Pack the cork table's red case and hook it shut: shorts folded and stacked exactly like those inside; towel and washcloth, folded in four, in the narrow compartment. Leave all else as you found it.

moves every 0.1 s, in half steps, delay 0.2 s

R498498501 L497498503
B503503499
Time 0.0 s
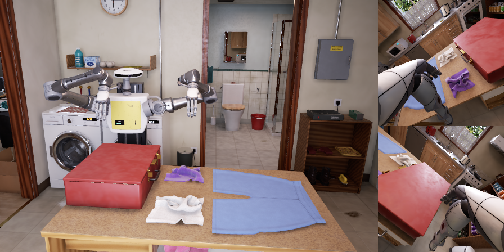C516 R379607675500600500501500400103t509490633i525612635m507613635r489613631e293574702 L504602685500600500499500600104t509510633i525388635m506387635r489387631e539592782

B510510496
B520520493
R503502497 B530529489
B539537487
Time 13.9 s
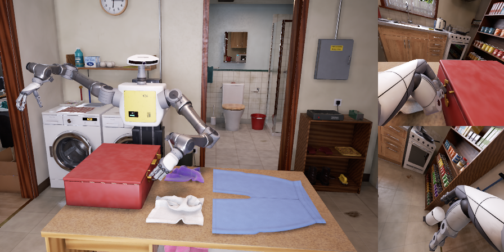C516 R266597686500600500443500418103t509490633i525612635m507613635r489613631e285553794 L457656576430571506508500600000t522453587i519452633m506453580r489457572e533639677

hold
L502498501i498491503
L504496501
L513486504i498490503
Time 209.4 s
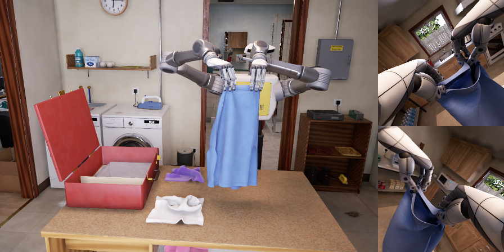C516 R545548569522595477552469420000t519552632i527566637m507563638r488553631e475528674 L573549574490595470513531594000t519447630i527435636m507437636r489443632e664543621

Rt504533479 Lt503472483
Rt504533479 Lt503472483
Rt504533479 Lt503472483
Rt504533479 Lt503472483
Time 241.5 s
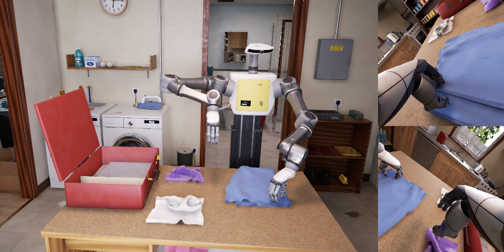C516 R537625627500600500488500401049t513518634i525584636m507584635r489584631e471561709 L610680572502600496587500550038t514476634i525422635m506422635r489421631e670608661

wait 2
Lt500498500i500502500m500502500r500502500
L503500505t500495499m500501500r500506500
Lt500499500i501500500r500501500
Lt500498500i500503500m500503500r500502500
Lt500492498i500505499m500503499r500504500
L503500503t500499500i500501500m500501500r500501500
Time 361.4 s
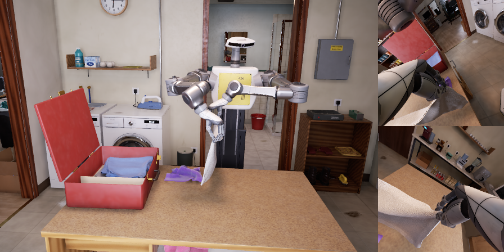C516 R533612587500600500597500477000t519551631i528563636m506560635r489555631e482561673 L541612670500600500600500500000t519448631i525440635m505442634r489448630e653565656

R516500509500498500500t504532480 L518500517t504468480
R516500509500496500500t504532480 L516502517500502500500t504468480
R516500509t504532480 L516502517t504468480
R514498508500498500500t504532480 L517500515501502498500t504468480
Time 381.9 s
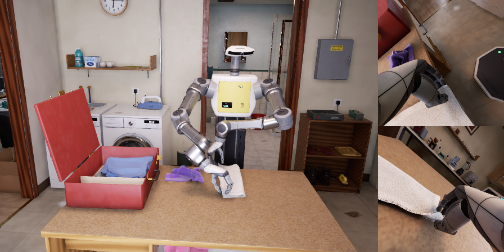C516 R546678584521596482592474471023t515531634i525570635m506571635r488571631e490610678 L549678672541591499591459497022t515469635i525430635m507429635r489429631e637603659

R499496504
hold
R497496503t500499500m500501500r500501500 L498498501t500501500i500499500m500499500r500499500
R491496504 L491498502
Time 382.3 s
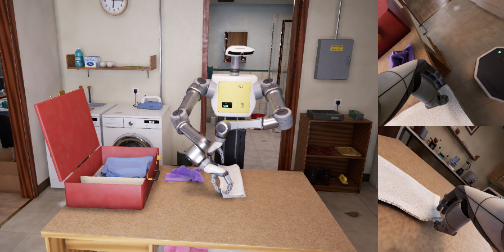C516 R546678584521596482592474471027t515529634i525573635m506572635r488573631e489610678 L549678672541591499591459497028t515471635i525427635m507428635r489427632e637603659

R484496504t500498500i500501500m500502500r500501500 L484496504t500501500i500499500m500498500r500498500
R482496505 L482496505r500499500
R484496506i500502500r500501500 L481496503t500502500i500499500r500499500
R484494506m500501500 L482498503r500499500
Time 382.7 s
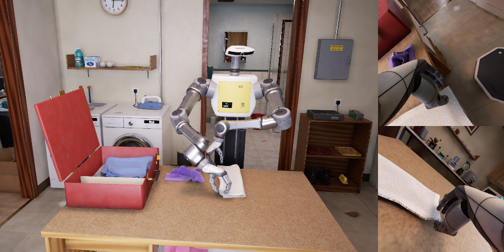C516 R543678584521596482592474471029t515528634i525573635m506574635r488574632e489610679 L546678672541591499591459497030t515472635i525426635m507426635r489425632e635603659

R484494506t500498500m500501500r500502500 L482498503i500498500m500499500
R482494505r500501500 L482496503r500499500
R486490506501500502500t500498500i500502500m500502500r500502500 L487490503499500502500t500502500i500498500m500498500r500498500
R492478506503500505500 L491480502500500506500
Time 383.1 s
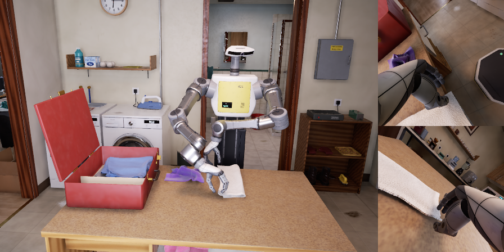C516 R539678584521596482592474471032t515526634i525575635m506575635r488576632e486610679 L542678673541591499591459497032t515474634i525425635m507425636r489424632e631604660

R498468506502500507500t500498500i500503500m500502500r500502500 L497470503499500510500t500503500i500498500m500498500r500498500e516488494
R499464504502500509500 L499466504501500513500e521486493
R498466506502500509500t499497500i500502500m500502500r500502500 L499468502501500511500t500502500i500498500m500498500r500498500
R496466505504500509500m500502500 L498468501501500511500
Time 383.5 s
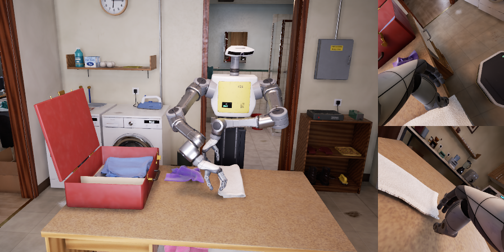C516 R537673585517597484593479470037t514524634i525578635m506577635r488578632e482607680 L540673673535594499594465497038t514476634i525422635m507423636r489422632e632602659

R496466505504500509500t500497500i500502500m500503500r500503500 L498468501499500510500t500502500i500498500m500497500r500498500
R498466506502500507500m500502500r500502500e496468491 L497468503499500510500r500498500
R498474506502500507500e500476492 L499474502500500508500
hold
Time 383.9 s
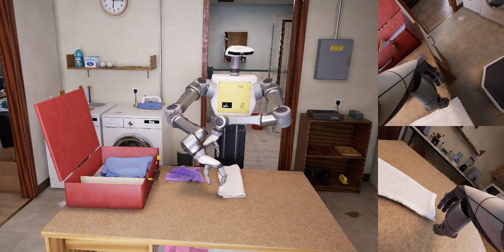C516 R536667586511598486594485470043t514521634i525580635m506581635r488581632e480601679 L539666673528596499596472497042t514478634i525420635m507420636r489420632e635600658

L501496502
hold
hold
R503496505
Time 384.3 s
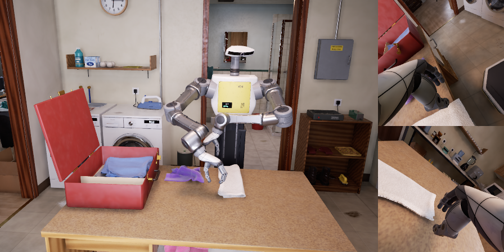C516 R536665586510599486594487470043t514521634i525581635m506581635r488581632e479599679 L539665673527596499596473497043t514479634i525420635m507419636r489419632e636600658

hold
L504498501
hold
hold
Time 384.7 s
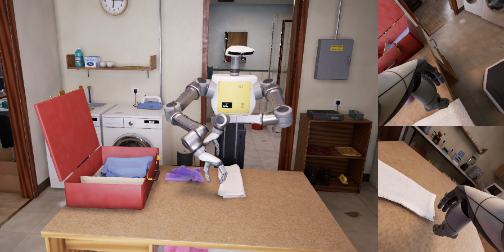C516 R536665586510599486594487470043t514521634i525581635m506581635r488581632e479599679 L539665673527596499596473497043t514479634i525420635m507419636r489419632e636600658

hold
R501494502 L503496503
R501484502e511490497 L503486503e504490501
R501468502e511474497 L501470502e502474501
R503454503e509460496 L501456502e502458501
R503444505e507454496 L501446502e502452499
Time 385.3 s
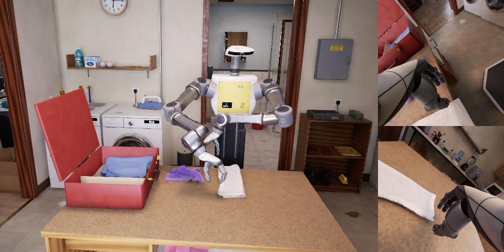C516 R536663585510599486594487470043t514521634i525581635m506581635r488581632e479597679 L539663673527596499596473497043t514479634i525420635m507419636r489419632e636597658

R501444502e507452496 L502444501e502450499
R501450502e509456496 L502450501e502454499
R503456503e509462496 L501458502e502458501
R503456503e509462496 L501458502e502458501
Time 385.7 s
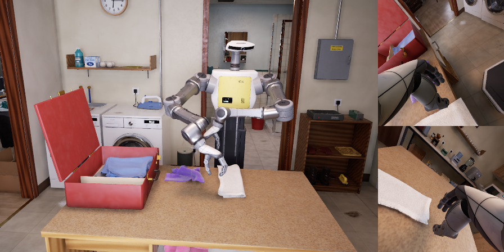C516 R536654586510599486594487470043t514521634i525581635m506581635r488581632e478589679 L539654673527596499596473497043t514479634i525420635m507419636r489419632e636590658

R501456502e509462496 L501456502e502458501
R501456502e509462496 L501458502e502460501
R501458502e512464495 L503460503e502462501
R503458503e511462497 L501458502e502460501
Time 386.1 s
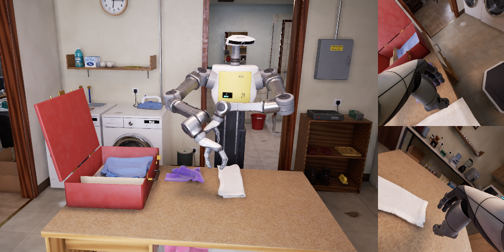C516 R536644586510599486594487470043t514521634i525581635m506581635r488581632e478578679 L539644673527596499596473497043t514479634i525420635m507419636r489419632e636579658

R503458503e511462497 L502458501e502460501
R503462505e511464497 L501462502e502462501
R501472504e514470495 L503474503e503470503
Le501484502
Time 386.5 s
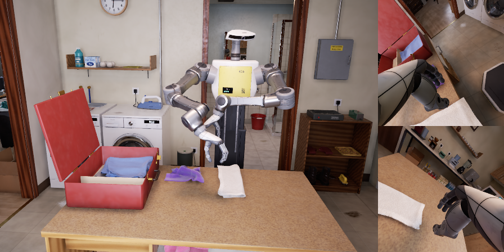C516 R536636586510599486594487470043t514521634i525581635m506581635r488581632e479570679 L539636673527596499596473497043t514479634i525420635m507419636r489419632e636571658

hold
hold
hold
hold
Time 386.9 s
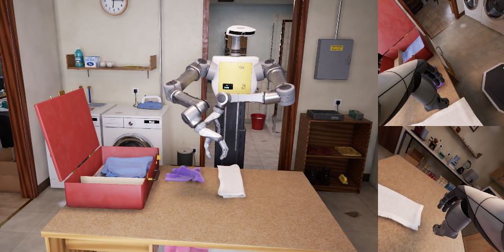C516 R536634586510599486594487470043t514521634i525581635m506581635r488581632e479568679 L539634673527596499596473497043t514479634i525420635m507419636r489419632e636569658

R496494522500502500500 L509506505498490508500t500501500i500499500
R487494540501504498500 L516516509496480513500r500499500
R482494551502506499500 L523522513495476517500t500501500i500499500m499499500
R484494552502506499500 L522522512493476517500t500501500
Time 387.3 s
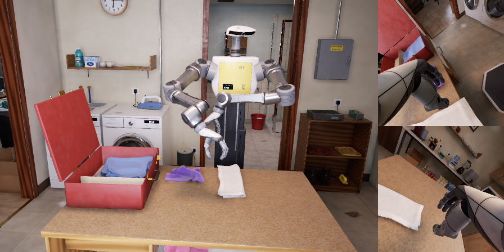C516 R535634588510599486594487469043t514521634i525581635m506581635r488581632e474568681 L540635673524597500597476502043t514479634i525419635m507419636r489419632e640573660

R484496550504504499500 L522522510493474517500t500501500i500499500m500499500r500499500
R483496547505504497500 L522522512493474517500t500501500
R483496547505506497500e461490529 L522524510496476515500t500501500i500499500m500499500
R482496549 L522524512496476515500t500501500
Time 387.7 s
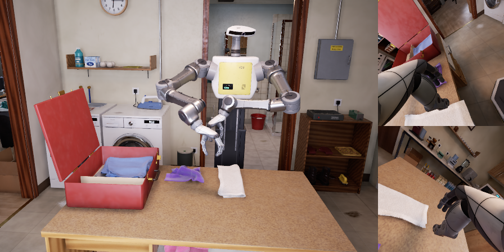C516 R531633598510599488593486465043t514521634i525581635m506581635r488581632e464567688 L543640675512599499597489520045t514480634i525418635m506418636r489418632e650586666

R482496549502504499500 L522524512494476515500t500501500i500499500r500499500
R482496549504506499500 L522522512493476517500t500501500m500499500
R482496549505506497500 L522524512493476517500t500501500i500499500r500499500
R482496549504506499500 L522524512493476517500t500501500
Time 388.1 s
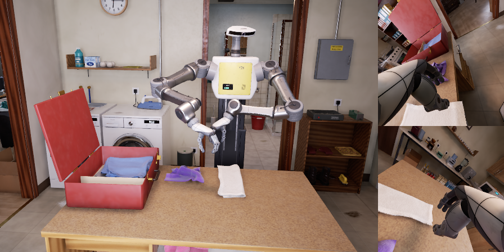C516 R527633607511599489591486461043t514521634i525581635m506581635r488581632e455565695 L547645677501600496593500537047t513481634i525417635m506417636r489417632e658599676

R484496550502504499500 L520524512494476515500t500501500i500499500m500499500r500499500
R484496550502504499500 L520524512494476515500t500501500
R482498549505506497500 L520524510493476517500t500501500i500499500r500499500e527548566
R482498549504506499500 L520526510493474517500t500501500
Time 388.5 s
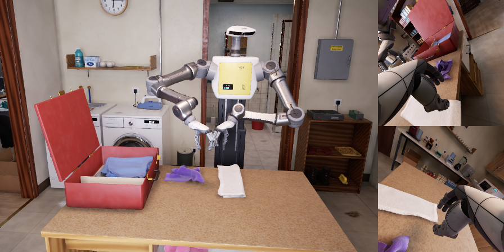C516 R523632617512599491589486457043t514521634i525581635m506581635r488581632e447563703 L550649679491599492584512552049t513482634i525416635m506416636r489416632e665612689

R481498553502506499500 L518528509490474512500t500501500i500499500m500499500r500499500
R482496557500506500500e471484538 L516528509487472509500t500501500
R481498561500506500500e469482543 L515526506485472508500t500501500i500499500r500499500
R480498563500506500500 L512526508485472508500t500501500m500499500r500499500
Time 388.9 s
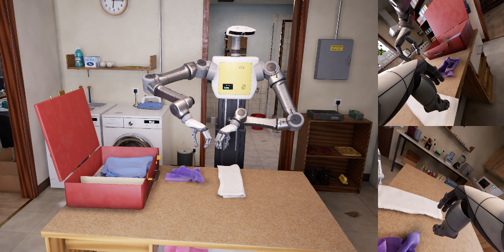C516 R519632627512599493587486453043t514521634i525581635m506581635r488581632e441560711 L553655680483597484572523565051t513483634i525415635m506415636r489415632e668622704

R480500563 L513528506484472506500t500501500i500499500r500499500
R481500561502504499500 L513530506484472506500t500501500r500499500
R481498561502506501500 L513530506485472508500t500502500i500499500m500499500r500499500e486528558
R483498562500506500500 L513530506485472508500r500499500e483526553
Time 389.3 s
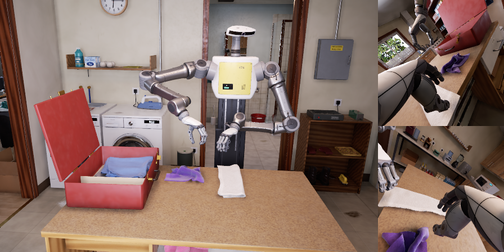C516 R514632638512599492586486450043t514521634i525581635m506581635r488581632e436558719 L555660680482594472558533575053t513484634i525415635m506414636r489414632e667628715

R483500562500506500500 L513530506486472506500i500499500m500499500r500499500e480524550
R483500562500506500500 L513530506486472506500i500499500m500499500r500499500e476522549
R480498563502506501500 L513528506485472508500t500501500i500499500r500499500e473518544
R480498563500506500500 L513528506485472508500i500499500m500499500r500499500e472516542
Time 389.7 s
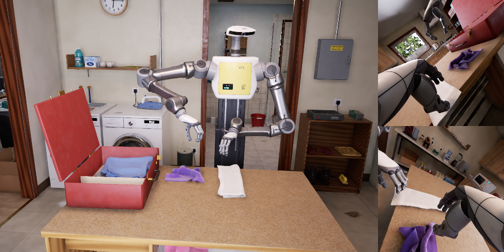C516 R510632650512599491583486447043t514521634i525581635m506581635r488581632e431555730 L558666680484590459540543581055t513485634i525414635m506413636r489413632e664634727

R481500561500506500500 L513528506486472506500i500499500r500499500e467516538
R483500562500506500500 L513530506486470506500t500501500i500498500m500499500r500499500e463514535
R483500560502506499500 L510528503486470506500r500499500
R485498556501506498500 L508524500486474506500
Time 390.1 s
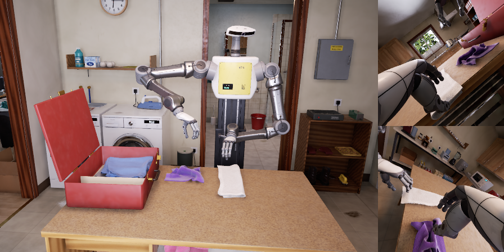C516 R505632664511599491580486442043t514521634i525581635m506581635r488581632e426551745 L561673681490584446519554582057t513486634i525413635m506412636r488412632e657638738

R487500548500504500500 L507520498486484505500
R491500541 L505516497489494503500
R492500535502502501500 L502514492489500501500
R495498534502504501500 L501512490492500500500
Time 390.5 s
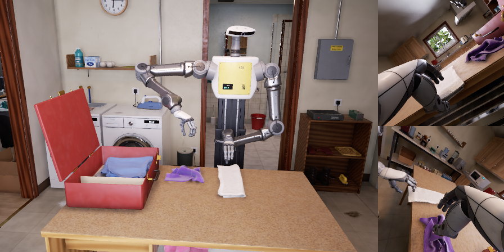C516 R502632674511599491578485440043t514521634i525581635m506581635r488581632e425548753 L562677680496578438505562578059t512486634i525411635m506412636r488411632e652639741

R493498533500504500500 L501510490492500500500
R493500533 L500510492491500502500
R493500533500502500500 L500512492489500501500
R493498533 L501510490489500501500
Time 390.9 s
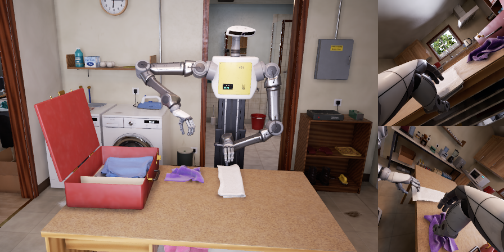C516 R499632681511599491577486438043t514521634i525581635m506581635r488581632e425544760 L562680678495573432504568573059t512486634i525411635m506412636r488411632e650639739

R493498531500504500500 L501510490490500499500
R496498530 L500510492492500500500
R499500520 L501506496
hold
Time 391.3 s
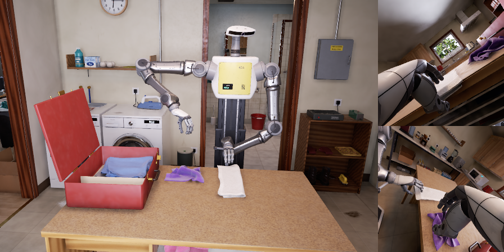C516 R497632687511599490576486436043t514521634i525581635m506581635r488581632e424541766 L562682675495568427504573568059t512486634i525411635m506412636r488411632e647639738

R501498502
hold
L502498499i500501500
L502498492
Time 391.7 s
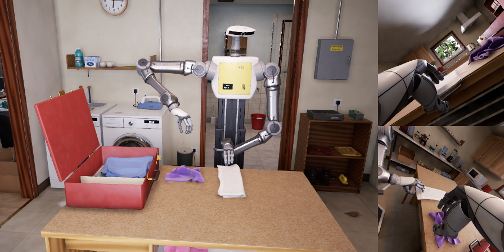C516 R497632689511599491576486436043t514521634i525581635m506581635r488581632e425541766 L562683675495567426504574567059t512486634i525411635m506412636r488411632e647639737

L502498486t500499500m500501500r500501500
L501500482498500499500
L501500480i500501500
L501498480t500496499i499503500m500502499r500501500
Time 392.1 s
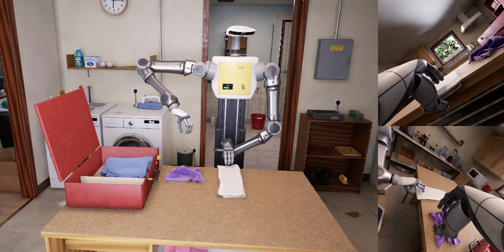C516 R497632689511599490576486436043t514521634i525581635m506581635r488581632e425541766 L562683673495567426504574567058t513486634i525412635m506412636r488412632e647639736

L503498482t500499500i500502500m500502500r500502500
L503496490t500499500i500501500m500501500r500504500
L504494499t500493500i500504500m500503500r500507500
L503492505t500499500i500501500m500502500r500501500
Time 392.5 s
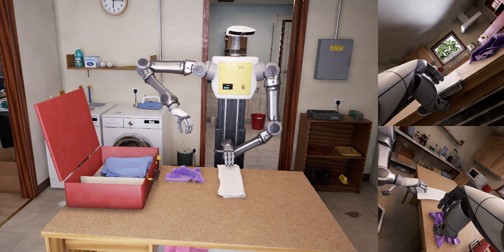C516 R497632689511599491576486436043t514521634i525581635m506581635r488581632e425541766 L562683669496567426504574567054t513484634i525414635m506414635r489413632e646638734

L503494505t500497500i500504500m500504500r500502500
L503492505t500498500i500501500m500501500r500504500
L503492505t501487498i499507499m500503499
L503492505t500499500i500501500m500501500r500501500
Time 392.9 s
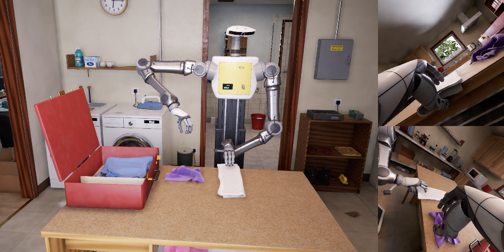C516 R497632689511599491576486436043t514521634i525581635m506581635r488581632e425541766 L562682669496567426504574567047t513481634i525417635m506418635r489418632e647638734

L503494505t500499500i500503500m500505500r500503500
L503494505t500499501i500503501r500505500
L503492505i500504500m500505500
Li500504500m500504500
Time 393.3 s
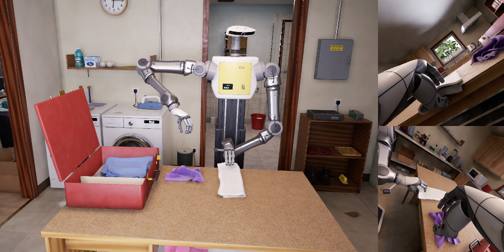C516 R497632689511599491576486436043t514521634i525581635m506581635r488581632e425541766 L562681670496567426504574567040t514476634i525420635m506420635r489421632e648639735

Lt501492498i500505499r500504500
Lt500499500i500501500m500501500r500500499
Lt500498500i500503500m500503500r500502500
L501498502t500498500i500502500m500501500r500503500
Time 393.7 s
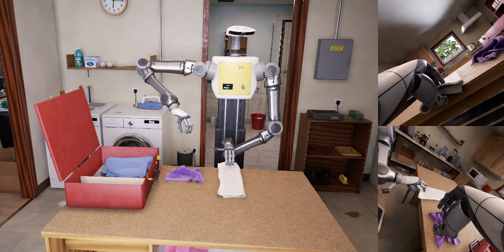C516 R497632689511599491576486436043t514521634i525581635m506581635r488581632e425541766 L562680670496567426504574567027t515470633i525427635m506426635r489428632e648639735

L503498503t501486496i499508498m500504499r500505500
Lt500500501i500501500m500502500r500501500
Lt500497500i500502500m500502500r500502500
Lt500492498i500505499m500503499r500503500
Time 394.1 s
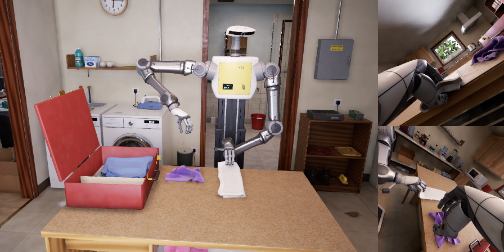C516 R497632689511599491576486436043t514521634i525581635m506581635r488581632e425541766 L562680670496567426504574567020t516466633i524430635m506428635r489430631e648639735

Lt502480493i499512497m500507498r500504500
L501500502t502480492i499512496m500507498r500503500
Lt502475488i498515494m500508497r500502500
L503498505t502474487i498516493m500507497r500502500
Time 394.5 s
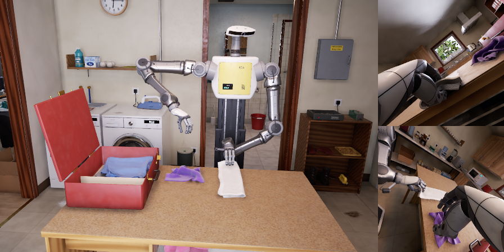C516 R497632689511599491576486436043t514521634i525581635m506581635r488581632e425541766 L563680670496567426504574567005t518456631i524436634m506434633r489434631e648639735

Lt503473486i498518493m500507497r500502500
L503498505t503471484i498519492m500508497r500502500
Lt503471484i498521492m499509497r500502500
L503498503t503470484r500502500
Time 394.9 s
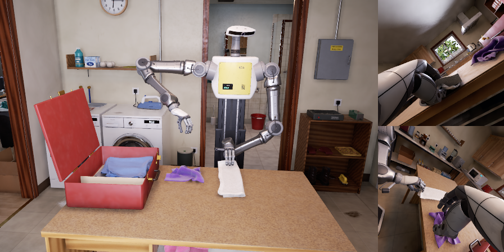C516 R497632689511599491576486436043t514521634i525581635m506581635r488581632e425541766 L563680671496567426504574567002t518454631i524436634m507436633r489437631e649639735

L503498503t503470484m499510497r500502500
Lt504469483i494521491m500511496r500502500
Lt504469483i494522491r500502500
Lt504469483i496523490r500502500
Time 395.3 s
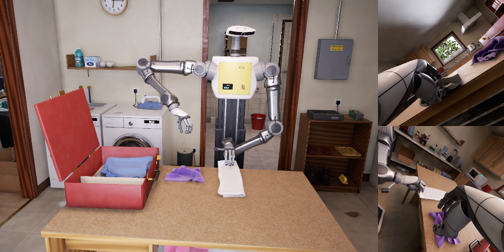C516 R497632689511599491576486436043t514521634i525581635m506581635r488581632e425541766 L563680671496567426504574567001t518454631i527437634m506437634r489439631e649639736

Lt504469483m500511496
Lt504469482i495524489r500501500
Lt504469482r500501500
Lt504468482i496525489
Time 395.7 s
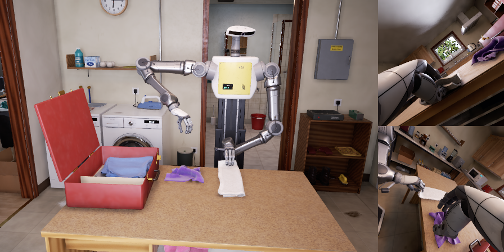C516 R497632689511599491576486436043t514521634i525581635m506581635r488581632e425541766 L563680671496567426504574567000t518453631i524436635m506438634r489441631e649639736

Lt504468482m499513494r500501500
Lt504468482i493523490r500501500
Lt504468482i495525489r500501500
Lt504468482r500501500
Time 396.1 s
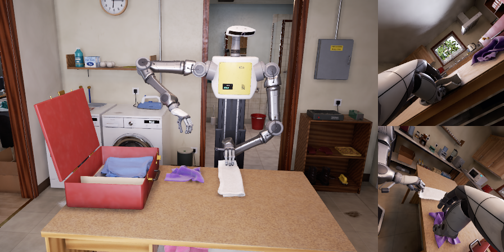C516 R497632689511599491576486436043t514521634i525581635m506581635r488581632e425541766 L563680671496567426504574567000t518453631i526437635m506437635r489442631e649639735

Lt504467482m500513494r500501500
Lt504467482
Lt504467482m501514494r500501500
L502496509t504467481
L502490521502500501500t504467481i493526488m500515493r500501500
L504484530504500501500t504467481r500501500e512500510
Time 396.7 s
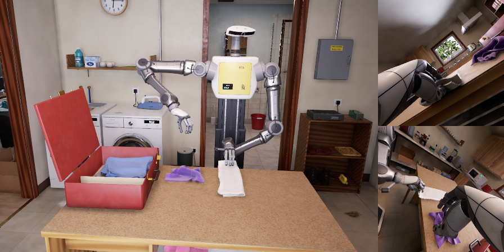C516 R497632689511599491576486436043t514521634i525581635m506581635r488581632e425541766 L563680671496567426504574567000t518452632i528437636m506437636r489444632e649639736

R503498503 L505482533504502499500t504467481
L505482533504500499500t504467481
L505482533504500499500t504467481
L504482532t504467481
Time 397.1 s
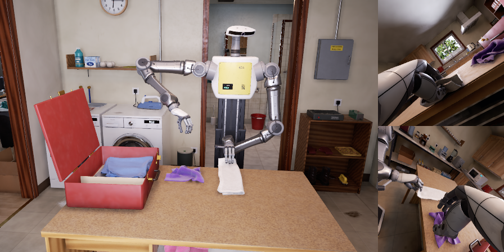C516 R497632689511599491576486436043t514521634i525581635m506581635r488581632e425541766 L563677677495569427505573569000t518452632i526437636m506437636r489444632e651639738

L504482532504500501500t504467481
L504484532t504467481
L504482532504500499500t504467481
L504482532504500499500t504467481
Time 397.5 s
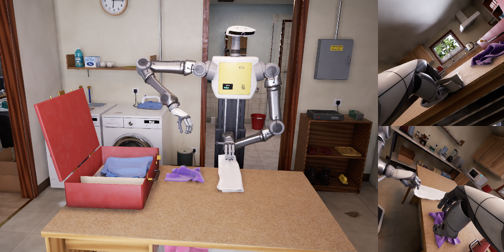C516 R497632689511599491576486436043t514521634i525581635m506581635r488581632e425541766 L564674683495571430504570571000t518452632i526437636m506438636r489444632e653639743

L505484533t504467481
L505484533502498501500t504467480r500501500
L504484532504498501500t504467480e503502513
L502484532504500499500t504467480
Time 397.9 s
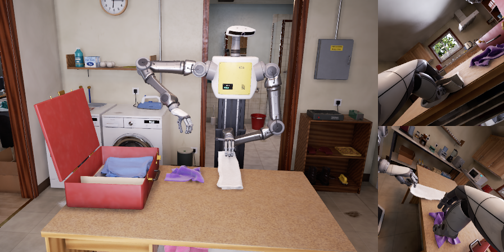C516 R497632689511599491576486436043t514521634i525581635m506581635r488581632e425541766 L564671690495573431505569572000t518452632i526437636m506438636r489444632e655639747

L504486530t504467480
L504488530502500501500t504467480
L504486530504500501500t504466480
L504486530t504466480
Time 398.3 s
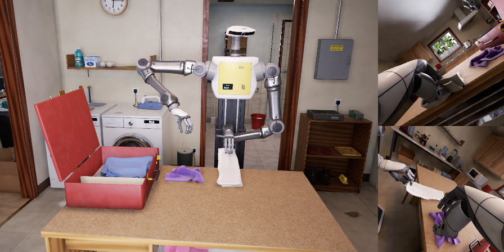C516 R497632689511599491576486436043t514521634i525581635m506581635r488581632e425541766 L565668696496574433505567574000t518452632i526437636m506438636r489445632e655640750

L504486530504498499500t504466480
L504488530t504466480
L504486532504500501500t504466480
L504486530504500501500t504466480
